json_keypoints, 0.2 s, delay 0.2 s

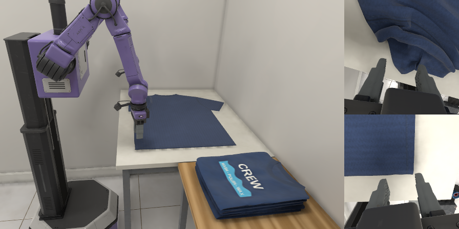R 381 -245 76, 0 0 -100, 16 -99 0, 44. L 362 258 76, 0 0 -100, 16 -99 0, 50. Base. Camera 346 -1206 638, 17 88 -44, 99 -16 6
{"right": {"points": [381.4, -245.6, 195.8, 376.0, -214.1, 75.8, 386.3, -276.9, 75.8]}, "left": {"points": [362.1, 257.8, 195.7, 367.5, 223.4, 75.7, 356.1, 292.0, 75.7]}, "base": [0.0, 0.0, 0.000]}

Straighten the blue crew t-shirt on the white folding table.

{"right": {"points": [383.3, -247.6, 187.5, 369.7, -218.6, 67.6, 396.3, -276.5, 67.5]}, "left": {"points": [359.2, 256.2, 187.9, 372.8, 225.8, 67.9, 344.8, 286.2, 67.9]}, "base": [-0.2, 0.0, 0.000]}
